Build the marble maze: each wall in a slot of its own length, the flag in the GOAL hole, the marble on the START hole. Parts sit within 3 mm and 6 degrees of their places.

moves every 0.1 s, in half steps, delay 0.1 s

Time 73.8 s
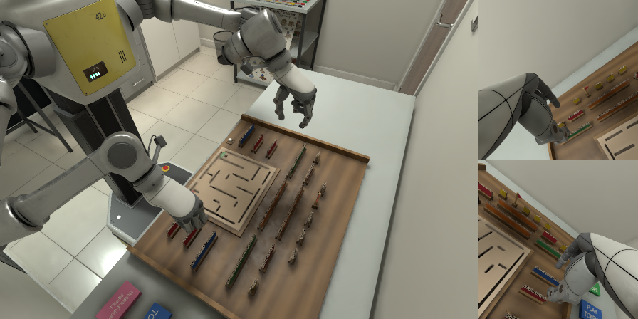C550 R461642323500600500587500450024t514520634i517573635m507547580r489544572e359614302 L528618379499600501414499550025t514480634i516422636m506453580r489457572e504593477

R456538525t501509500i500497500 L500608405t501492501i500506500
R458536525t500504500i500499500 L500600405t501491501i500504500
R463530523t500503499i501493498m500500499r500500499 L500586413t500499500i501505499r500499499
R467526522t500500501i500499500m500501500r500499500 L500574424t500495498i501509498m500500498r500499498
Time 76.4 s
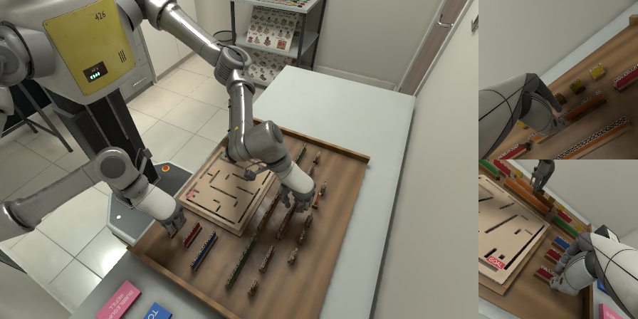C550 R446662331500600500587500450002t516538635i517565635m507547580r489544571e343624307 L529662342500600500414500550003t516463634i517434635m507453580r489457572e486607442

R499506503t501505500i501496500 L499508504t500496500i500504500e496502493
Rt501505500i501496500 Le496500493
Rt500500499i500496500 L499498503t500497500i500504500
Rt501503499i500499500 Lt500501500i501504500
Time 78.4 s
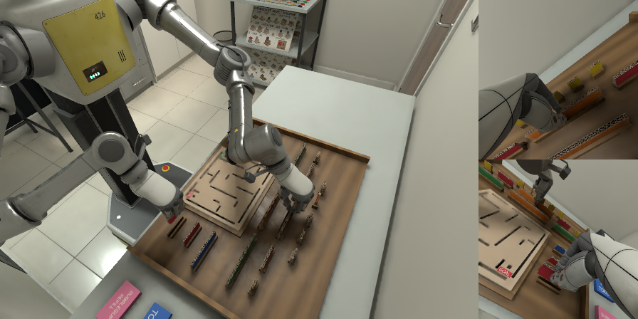C550 R447651338500600501587500450000t517543634i518560635m507549568r489546560e349623307 L529663342500600500414500550000t517458634i518441635m507452569r489455561e486608442

R524488623508500504500t501513496
R521496607508500504500t501512496
R513504571t501512496
R505508534t501513496
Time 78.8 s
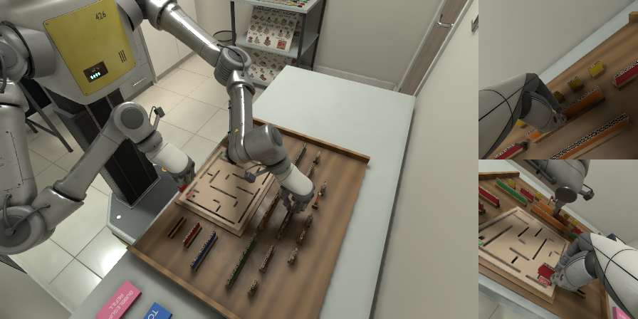C550 R452649361498600506586505450000t517543634i518560635m507549568r489546560e368631314 L529663342500600500414500550000t517458634i518441635m507451568r489453560e486608442

R501506510t501513496
Rt501513496
Rt501513495
R499498503t501512495
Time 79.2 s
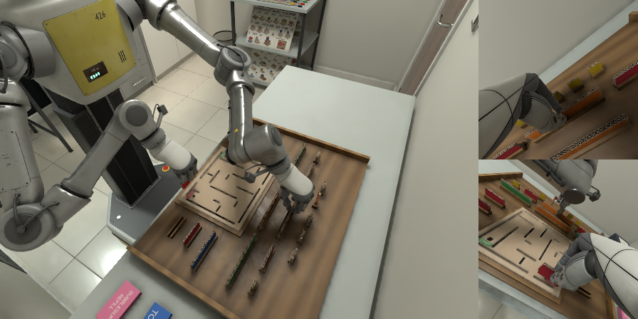C550 R452651363498600507587505450000t517543635i518560635m507549568r489546560e371633317 L529663342500600500414500550000t517458634i518441635m507451568r489453560e486608442

R499500503t501512495
R499510503t500512496
R499522503t501513496
R499528503t501513496
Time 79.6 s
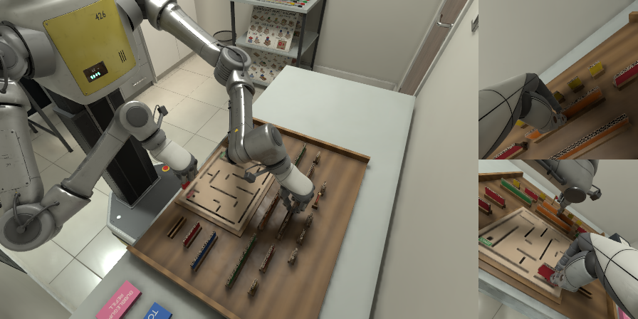C550 R453652363498600507587505450000t517543634i518560635m507549568r489546560e371633317 L529663342500600500414500550000t517458634i518441635m507451568r489453560e486608442

R499526503501500502500t501513496
R501522502501500504500t500513496
R503518501504500505500t500513496e499498498
R503514501t500513495e501496497
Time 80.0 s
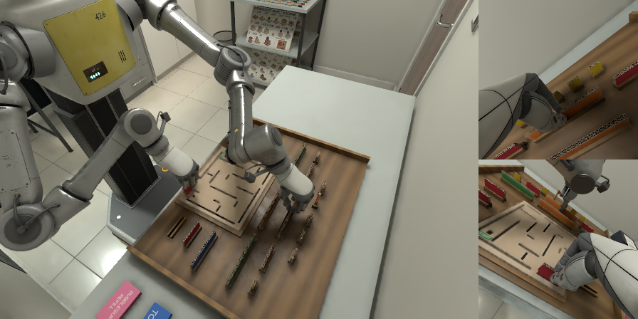C550 R452658363496600507586508450000t517543635i518560635m507549568r489546560e369635318 L529663342500600500414500550000t517458634i518441635m507451568r489453560e486608442

R501508502501500502500t500513495
R500504500t500513495
R499502498t500512496
R499500498497500497500t500512496
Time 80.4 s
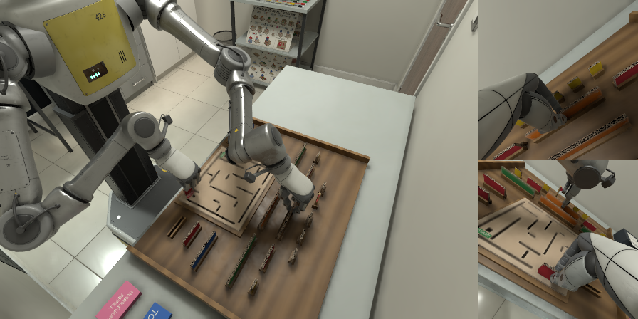C550 R453659363494599508586509450000t517543634i518560635m507549568r489546560e368634318 L529663342500600500414500550000t517458634i518441635m507451568r489453560e486608442

R498502501494500496500t500512496
R496504506489500491500t500513496 L499498503
R493508511485500488500t500513496
R493510511487500487500t500513496
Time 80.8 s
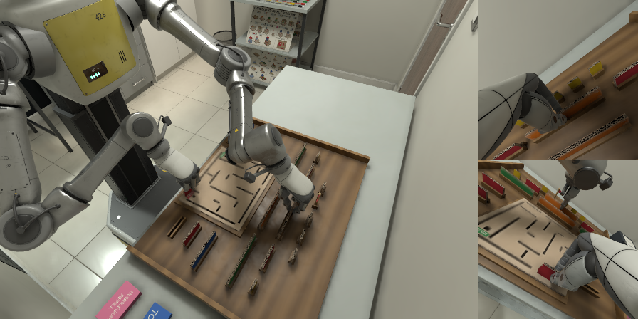C550 R453660362499600503587503450000t517543635i518560635m507549568r489546560e367635318 L529663342500600500414500550000t517458634i518441635m507451568r489453560e486608442

R495510510490500491500t500513495
Rt500513495
Rt500513495
Rt500512496
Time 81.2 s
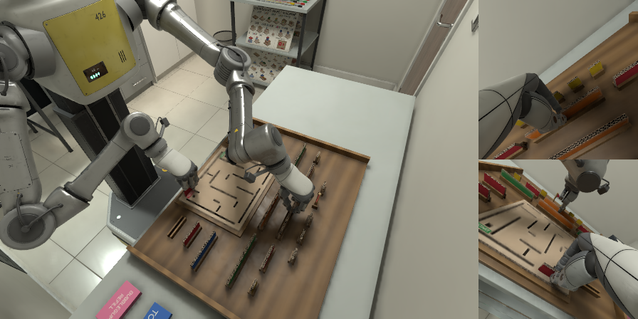C550 R452662363504600497587495450000t517543634i518560635m507549568r489546560e366637320 L529663342500600500414500550000t517458634i518441635m507451568r489453560e486608442

Rt500512496
Rt500509497i501491497
Rt500503499i500498499
Rt500499500i500501500
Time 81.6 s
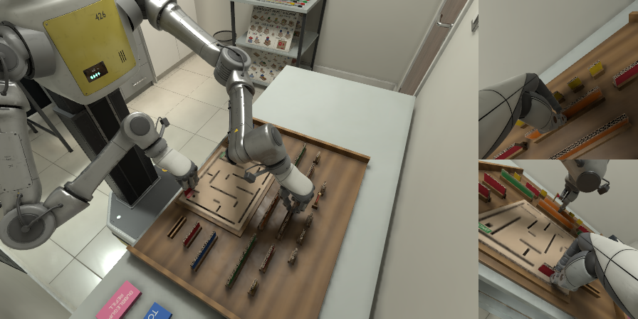C550 R452662363504600497587495450000t517543634i517560635m507549568r489546560e366637320 L529663342500600500414500550000t517458634i518441635m507451568r489453560e486608442

R499498503
Rt500499500i500501500
Rt500499500
Rt500497500i500503500
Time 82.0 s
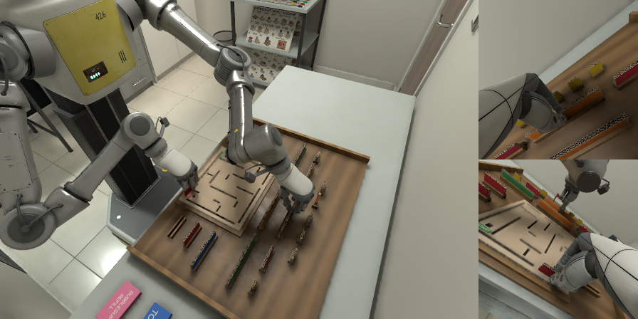C550 R452662364504600498587495450000t517541635i517562635m507549568r489546560e366637320 L529663342500600500414500550000t517458634i518441635m507451568r489453560e486608442

Ri500503500
Rt500497500m500500502r500499502
Rt499497500i499501500r500498505
Rm500499507r500499506
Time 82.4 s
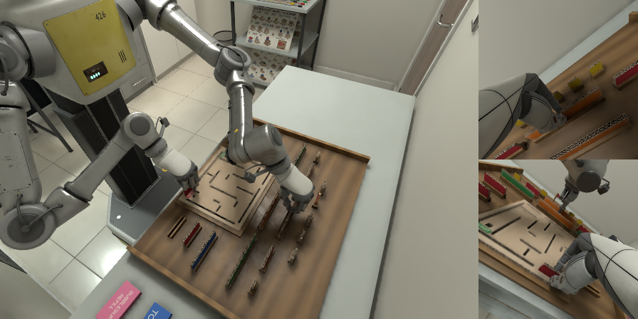C550 R452662364504600498587495450002t516538635i517565635m507548569r489546562e366637320 L529663342500600500414500550000t517458634i518441635m507451568r489453560e486608442

Rm500499504r500499506
Rm500499507r500499506
Rm500500506
R499496503
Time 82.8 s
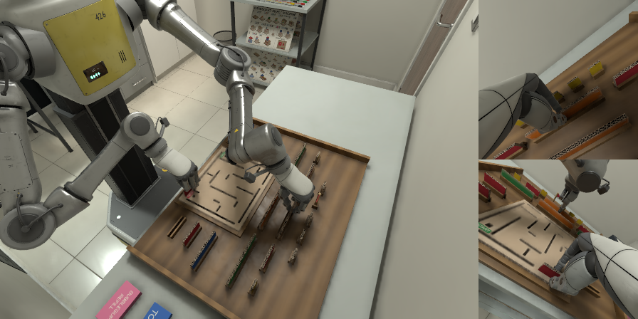C550 R452662364504600498587495450003t516537635i517565635m507547576r489544570e366637320 L529663342500600500414500550000t517458634i518441635m507451568r489453560e486608442

R499482503
R500468500m499500502
R502464499
R505468496t500498499i500502500
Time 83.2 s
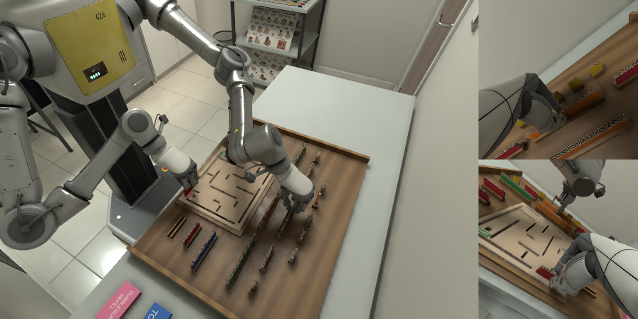C550 R452658363504600498587495450003t516537635i517565635m507547580r489544571e367637319 L529663342500600500414500550000t517458634i518441635m507451568r489453560e486608442

R511480484
R522492465t500498500e501474478 L499494503
R535498446 L497478503
R548498429501500502500 L494460506500504500500
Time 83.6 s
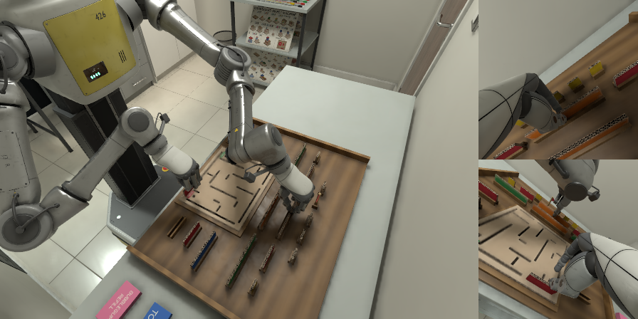C550 R456655358504600498587496450006t516534634i517566635m506547581r489544571e368634317 L529663342500600500414500550000t517458634i518441635m507451568r489453561e486608442

R561498410 L486438515500516500500
R569498397e506454466 L475428525501528502500
R574496389502500499500 L459444535501544502500
R575496384 L441470539501558504500e536486570
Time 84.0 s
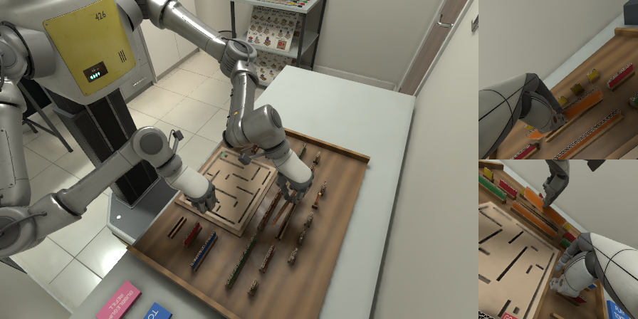C550 R468655339502600498587498450006t516534634i517566635m506547581r489544571e369626311 L525651345500600500421500561000t517458634i518441635m507451568r489453561e491605448

R576496382500500500500 L424488538504570505500
R577496383 L409496531504578505500
R576498386500500500500 L397500520502584506500
R572498389 L389500508503584508500
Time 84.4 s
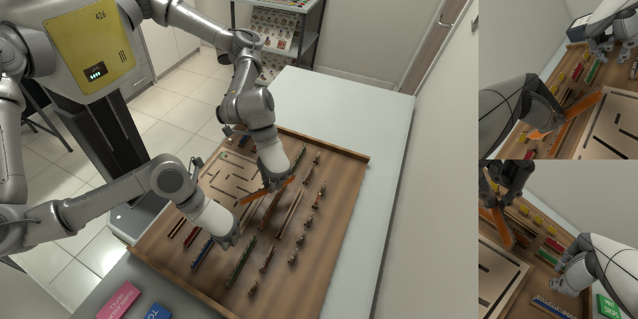C550 R484655315500600500587500450006t516534634i517566635m506547581r489544571e374617307 L509649351499600503460497592000t517458634i518441635m507451568r489453561e497602461

R562498403 L381498491503584508500
R553496419499502498500 L377498480502582506500
R538498439e542478505 L380498471502576506500
R528500457 L392496467502566506500
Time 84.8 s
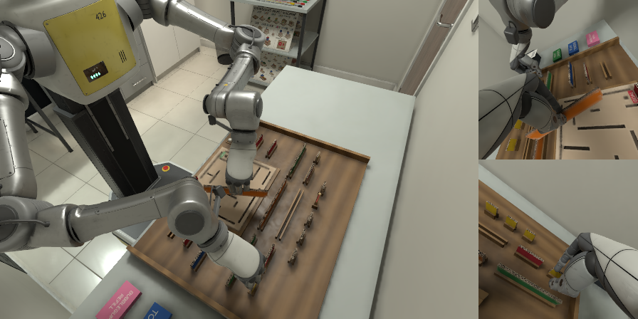C550 R496655295500600501587501450006t516534634i517566635m506547581r489544571e384611307 L486649349499600505517495598000t517458634i518441635m507451568r489453561e498599460

R515504476 L412498470502550506500
R508506493 L434500478501536504500
R501506502 L462504487501520502500
L484506495
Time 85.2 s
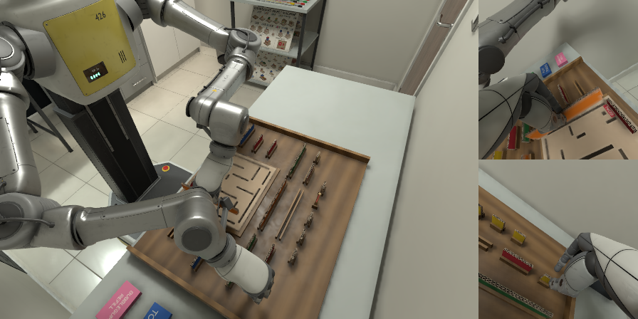C550 R499656290500600501586500450006t516534634i517566635m506547581r489544571e388609307 L470649343498600507548495588000t517458634i518441635m507451568r489453561e494596449

L496506501500502500500
hold
hold
R499500503 L499500503498500501500
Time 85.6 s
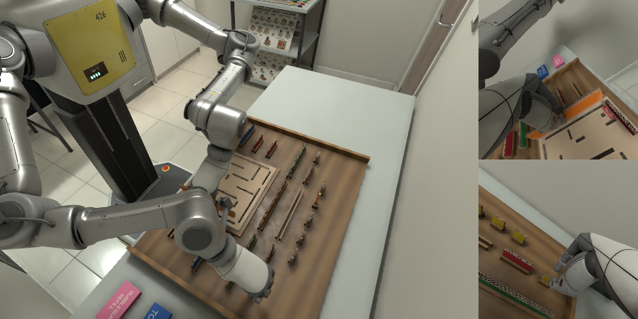C550 R499657291500600500586500450006t516534634i517566635m506547581r489544571e388610307 L469650343498600507550494587000t517458634i518441635m507451568r489453561e493597447

R499512503 L499510503497500503500
R501524502t500502500i499500500 L499522503495498504500
R501528502t501505500i500497500 L499528503
R498524501t501505500 L499526503
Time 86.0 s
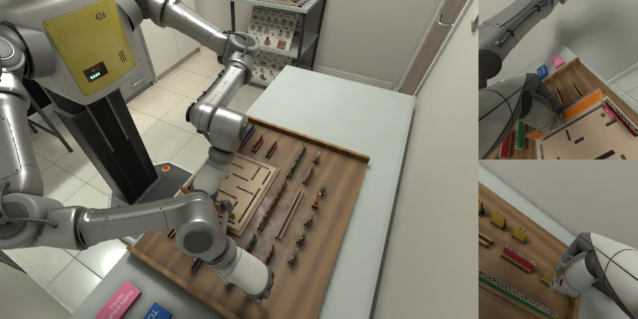C550 R499660290500600500586500450005t516535634i517566635m506547581r489544571e388611308 L468654343496600505549497587000t517458634i518441635m507451568r489453561e493599448

R498516501t501505500i501496500 L497520503501500497500
Rt501504500i501496500 L497514503505500496500
R499500503t501504500i500496500 L499510503e496492482
Rt500499500i500496500 L498508501
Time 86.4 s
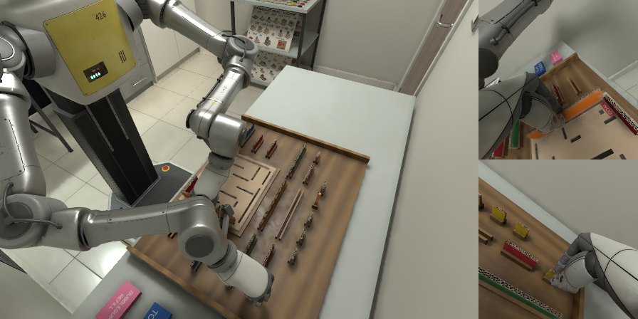C550 R499663290500600500586500450000t517541635i518561635m506547581r489544571e388613309 L468658343498600507549495587000t517458634i518441635m507451568r489453561e492601448

Rt500499500i500496501 L498504501
Rt500504499i500498499m500500499 L497504499
Rt501511497i501494497m500500497r500500498 L501502497
Rt502515495i502490495m501500496r500500497 L502502499496500501500
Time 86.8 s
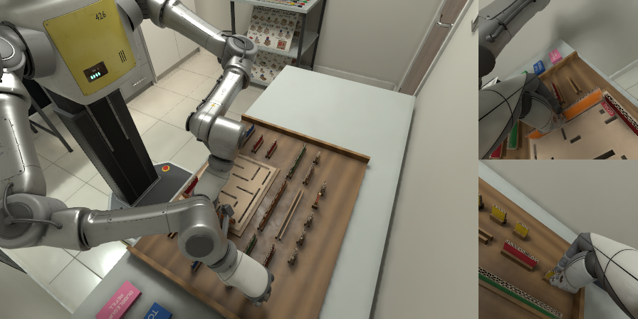C550 R499663290500600500586500450000t517541635i517559636m506547580r489544571e388613309 L468659342498600507549495587000t517458634i518441635m507451568r489453561e492601447

Rt501514495i502489495r500500497 L503500503492500503500
Rt501513496i502488496m500500497r500500497 L503502508491500503500
Rt501512496m500500497r500500497 L503506509488500502500
Rt501512496m500500497r500500497 L501508510485500501500
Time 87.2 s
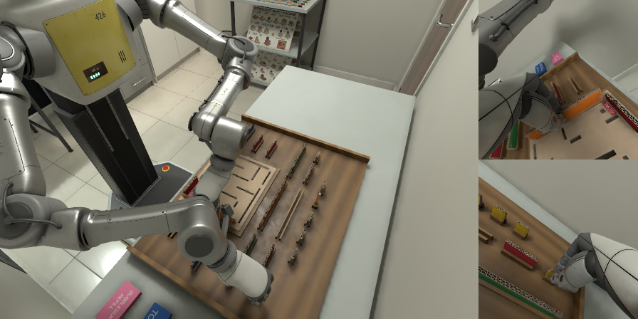C550 R499663290500600500586500450000t517543634i517559635m507547576r489544567e388613309 L469660342496600502549500587000t517458634i518441635m507451568r489453561e492603448

Rt501512496i502488495m500500497r500501497 L499508511485500501500
Rt501513495m500500497r500501497 L497506509487500500500
Rt501513495m500500497r500501497 L496504508
Rt501513496m500500497 L499500504
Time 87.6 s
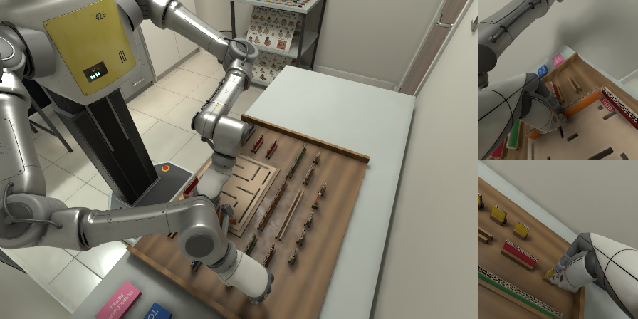C550 R499663290500600500586500450000t517543634i518559635m507548572r489545563e388613309 L469662343496600493549508587000t517458634i518441635m507451568r489453561e492607454

Rt501513496m500500497r500501498
Rt501513496m500501497
Rt501513496r500502499
Rt501513496
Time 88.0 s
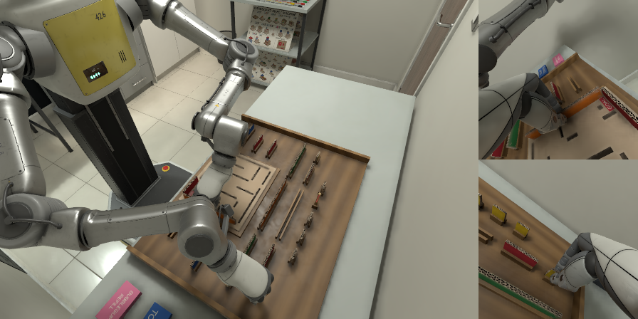C550 R499663290500600500586500450000t517543634i518559635m507548568r489546561e388613309 L469662343496600493549508587000t517458634i518441635m507451568r489453561e492608455

Rt501513496 L499500503
Rt501513495
Rt501512495
Rt501512495
Rt501512496
Rt501513496
Rt501513496 Lt501495499i501506498
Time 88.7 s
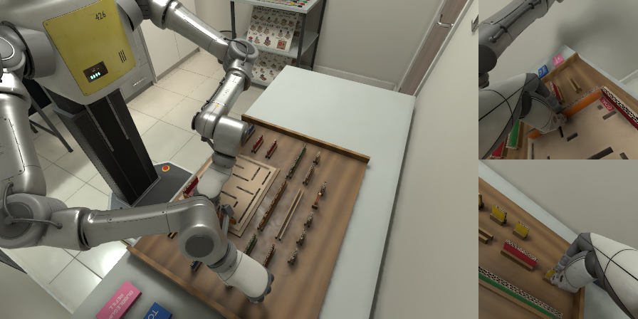C550 R499663290500600500586500450000t517542634i518559635m507549568r489547560e388613309 L469662343496600493549508587000t517457634i518441635m507451568r489453561e492608455

Rt501513496 Lt500499500i500501500
Rt500513496 L499498503t500501500i500499500
Rt500512496
R499488503500498500500t500512496 Lt500501500i500499500
R497472503t500513496 Li500499500
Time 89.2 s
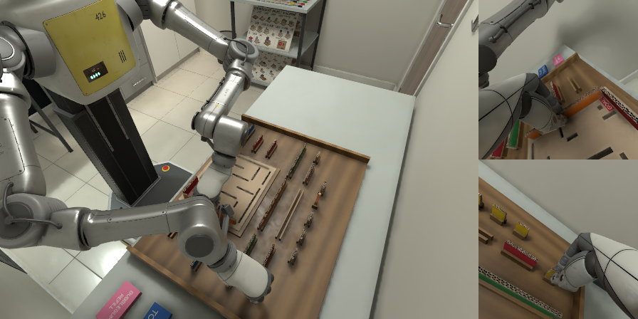C550 R499663290500600500586500450000t517543634i518559635m507549568r489547560e388613309 L469662343496600493549508587000t517459634i518439635m507451568r489453561e492608455

R488450508501492502500t500513496 L501488502t500503500i500497500
R477432514501484502500t500512496 L501472504498498501500
R461434523501472502500t500512495 L508450504500490500500m500500502r500501502
R446454535503462503500t500512495 L519430506500480500500t500502500i499498500m500499504r500502505
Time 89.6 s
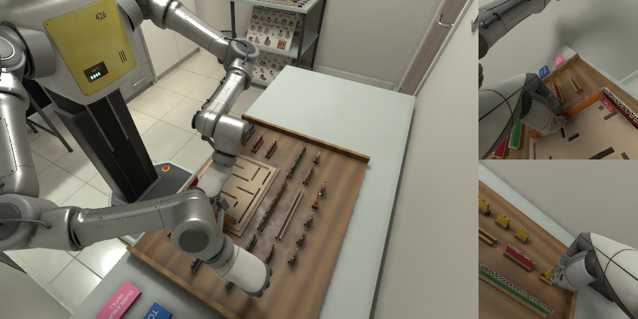C550 R497655291500600500589500455000t517543635i517559635m507549568r489547560e385609306 L469660343496600493549508587001t517462634i518437635m507451568r489453561e493607455

R435478551506450504500t500512496 L534432508502466499500t500503500i499497500m500501507r500503507
R426492567506438504500t500512496e435468469 L551456508503452501500t499503500i499497500m500501504r500502507
R422496583506430504500t500512496e440468474 L565482510503438501500m500503505r500501505
R422498594508426506500t500512496 L576494512504426501500m500501504r500500503
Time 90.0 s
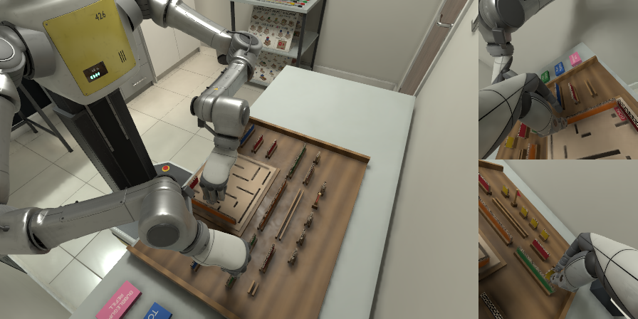C550 R485649301497600501599503487000t517543634i518559635m507549568r489547560e373603299 L476648344497600493528507596005t516465634i517434635m507452574r489456568e496603458

R427498609508426506500t500512496 L582498512504420501500m500501504r500500502
R433498620508426506500t500512496 L586500511504418501500
R440500628509426508500t500512496 L586500511504418499500m500499502
R447500636509426508500t500512496 L586500511504416499500
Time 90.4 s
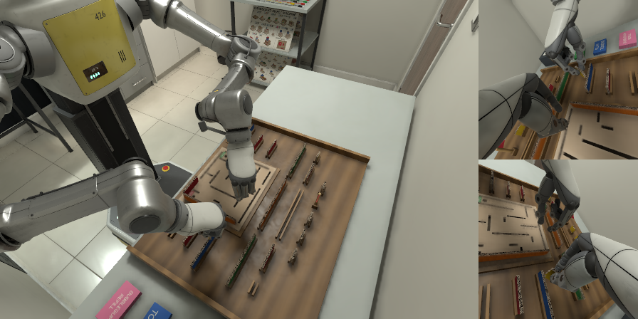C550 R470649322493600502593505537000t517543634i518559635m507549568r489547560e364599296 L492647346498600496474504597006t516465634i517433635m507454579r489456571e494608461

R455498635508432506500t500512496 L582500511504420499500
R465498628506440504500t500512496 L573500511504430499500
R473498608506452504500t500512496 L558508510504442499500e485500461
R482500584506464504500t500512496 L542526507504456499500e485502467
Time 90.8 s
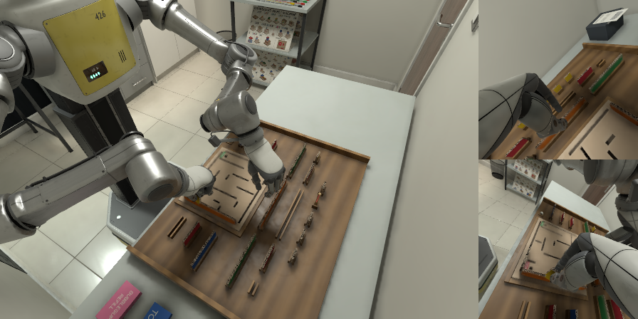C550 R461649348489599502565506575000t517543634i518559635m507549568r489547560e369599298 L509647348499600498427501569006t516465634i517433635m507453580r489456571e491611455

R487504557503476503500t500512496 L529540505504470499500
R494506532501488502500t500512496 L514544504
R497506516t500512496 L503532503501494497500
Rt500512496 L499514503499498498500
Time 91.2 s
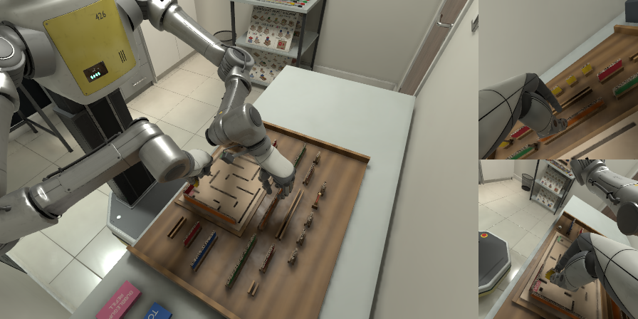C550 R458650360487599501550506586000t517543634i518559635m507549568r489547560e376602300 L516654348499600500414499551006t516465634i517433635m507453580r489456571e488613451

R499500503t500512496 L499502503
Rt500512496
Rt500512496
R499506503500496500500t500512496 L499506504
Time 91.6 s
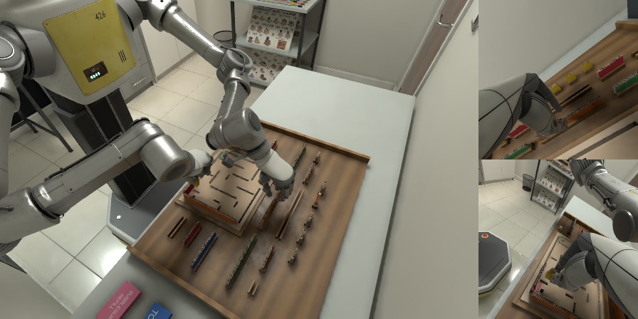C550 R458651360487599501550506586000t517543634i518559635m507549568r489547560e376602300 L516656348500600500413500550006t516465634i517433635m507453580r489456571e487614451

R499520504499492503500t500512496 L502520506
R502528506497494503500t499512496 L502530506t500497500i500503500
R502528506t499512496 L501530504t500496500i500505500
R499524504496498501500t499512496 L499520503
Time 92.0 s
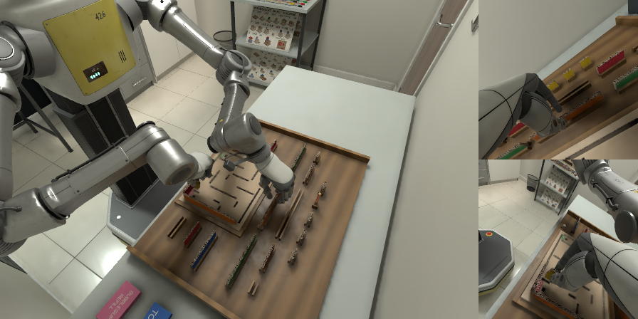C550 R458655361485599500547507588000t517543634i518559635m507549568r489547560e377603301 L517661349500600500413500550004t516464634i517434635m507453580r489456571e486616451

R496522506494498502500t499512496 L498510501t501496500i501505500
R496516506494500502500t499512496 Li501505500
R497510505t499512496 Lt501497500i501505500
R501506504t499512496 L499498504t500496500i500505500
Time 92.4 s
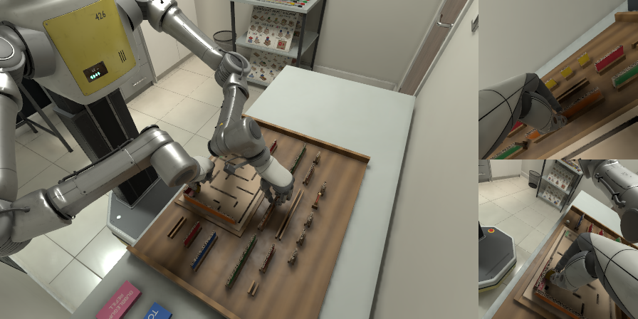C550 R458659361484599497546510588000t517543634i518559635m507549568r489547560e378605302 L517663349500600500413500550000t517460634i518440636m507453580r489456571e485617451

R504504505t499512496 Lt500497499i500504498
R504502505499500496500t499512496 Lt501492497i502509496m500500497r500500497
R501500504500500494500t499512496 Lt501488495i502512494
R494502502502500487500t499512496 Lt501488496m500500496r500500497
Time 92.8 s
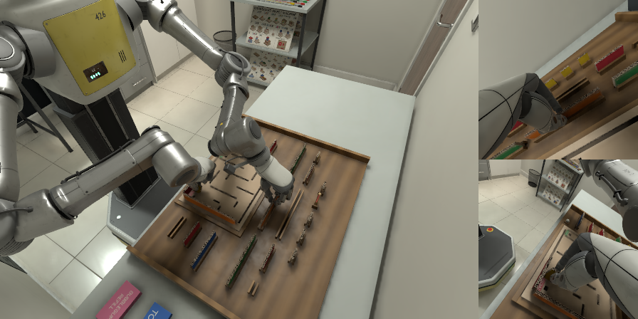C550 R459660361485599497546510588000t517543634i518559635m507549568r489547560e379606302 L517664349500600500413500550000t517459634i518442635m507453579r489456570e485617451

R489504499505498477500t499512496 Lt501488496i502512496m500500497r500500497
R487508498507498477500t499512496 Lt501488496m500500497r500500497
R489510497507500483500t499512496 Lt501489496m500500497r500500497
R491508499505502490500t499512496 Lt501489496m500500497r500499497
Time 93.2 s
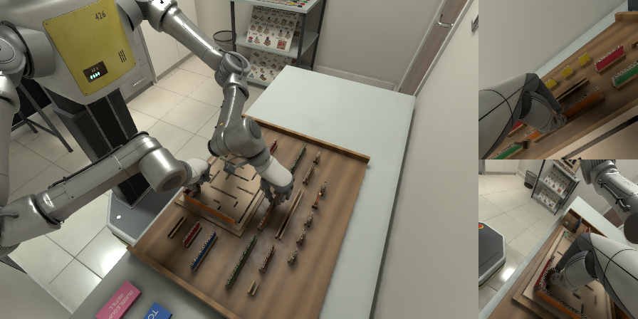C550 R457662361498600500546501589000t517543634i518559635m507549568r489547560e371609301 L517663349500600500413500550000t517459634i518442636m507453574r489456566e485617451

R496504501t499512496 Lt501489496m500500497r500499497
R499502503501500497500t499512496 Lt501489496m500500497r500499497
Rt499512496 Lt501489496m500500497
Rt499512496 Lt501489496m500500497r500499498
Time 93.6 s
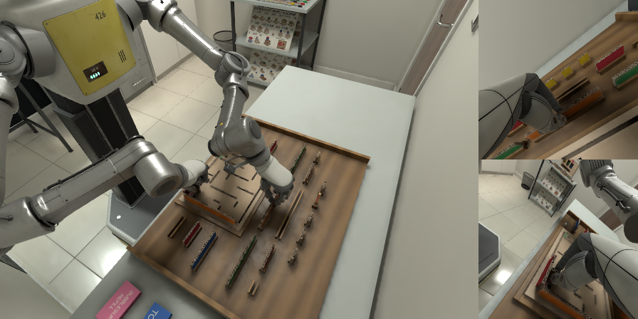C550 R457662361502600502547497588000t517543634i518559635m507549568r489547560e367610301 L517664349500600500413500550000t517459634i518442636m507452571r489455562e485617451

Rt499512496 Lt501489496m500499498
R499500503t499506498i501494498 L499488503t501488496r500498499
R499498503t500499500i500499500 L499472504500502500500t501488496m500499499
Ri500501500 L496450512500510500500t501489496
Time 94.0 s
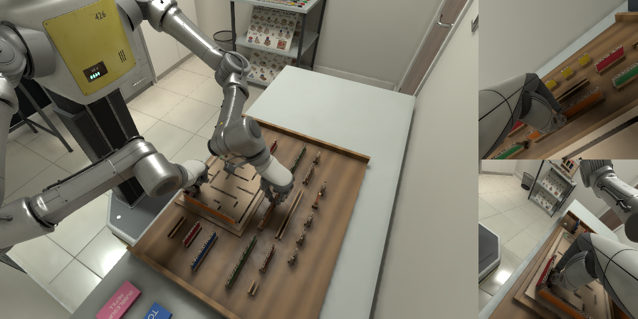C550 R457662361502600502547497588000t517542634i518559635m507549568r489547560e367610301 L517662349500600500413500550000t517459634i518442636m507452568r489454560e486617451

L491432522501520502500t501489496e533468529
Rt500499500i500501500 L485434537501534502500t501489496
Ri500501500 L479454549501550504500t501489496
R501490502t499496500i499504500 L473478564501564504500t501489496
